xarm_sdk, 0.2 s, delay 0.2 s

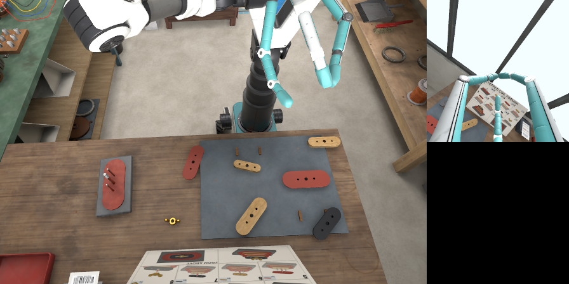R 585 -116 574, 93 17 -34, 18 -98 0, 37, tips 0 -6 199, 6 4 200, -53 30 200. Base. Camera 800 -266 822, -49 1 -87, 8 100 -3
arm.set_servo_cartesian([584.6, -116.3, 574.4, -179.2, -70.2, 9.5])
arm.set_gripper_position(179)
arm.move_thumb(0.0, -6.4, 199.4)
arm.move_index(6.5, 3.6, 199.8)
arm.move_middle(-52.5, 30.4, 199.7)
base.move(0.0, 0.0, 0.0)

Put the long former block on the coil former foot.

arm.set_servo_cartesian([600.4, -122.2, 541.8, -195.9, -55.2, 20.1])
arm.set_gripper_position(175)
arm.move_thumb(0.0, -6.3, 199.7)
arm.move_index(5.9, 3.0, 199.6)
arm.move_middle(-52.2, 30.3, 199.7)
